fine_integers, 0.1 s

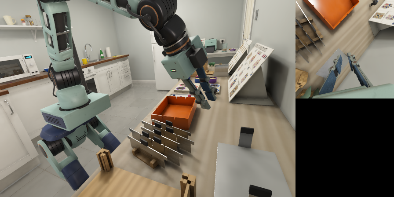R 644 62 182, 31 38 -87, 32 82 47, 24. Base. Camera 715 -364 366, -52 77 -37, 85 51 -13
64440,6189,18202,5827,27706,6584,2412,0,0,0

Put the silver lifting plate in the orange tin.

66785,7350,17702,4130,27737,5013,2412,15,-10,0
